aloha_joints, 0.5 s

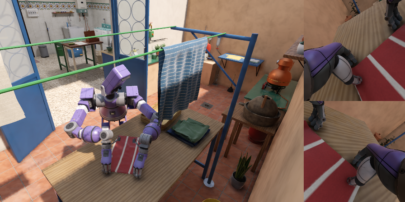R joints 113 18 -74 87 42 -88 68, 640 -9 18, -1 0 -100, 100 -8 -1, 44, tips 15 17 124, 21 76 126, 4 76 125, -12 77 122. L joints 112 37 -67 73 71 -63 6, 695 176 17, -1 1 -100, -89 45 1, 44, tips 15 -17 125, 21 -77 125, 4 -76 125, -13 -77 122. Torso joints 261. Base. Camera 1461 102 995, -85 16 -50, 17 99 4
[1.952, 0.653, -1.170, 1.271, 1.242, -1.107, 0.100, 0.46, 0.015, -0.017, 0.125, 0.021, -0.077, 0.125, 0.004, -0.076, 0.125, -0.013, -0.077, 0.122, 1.971, 0.312, -1.283, 1.511, 0.738, -1.532, 1.179, 0.46, 0.015, 0.017, 0.124, 0.021, 0.076, 0.126, 0.004, 0.076, 0.125, -0.012, 0.077, 0.122, 0.261, 0.000, 0.000, 0.000]

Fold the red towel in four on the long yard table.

[1.942, 0.651, -1.171, 1.266, 1.238, -1.097, 0.096, 0.46, 0.015, -0.017, 0.125, 0.021, -0.076, 0.125, 0.004, -0.076, 0.125, -0.013, -0.077, 0.121, 1.961, 0.311, -1.287, 1.507, 0.730, -1.523, 1.180, 0.45, 0.015, 0.017, 0.124, 0.021, 0.076, 0.126, 0.004, 0.076, 0.126, -0.012, 0.078, 0.122, 0.261, 0.000, 0.000, 0.000]
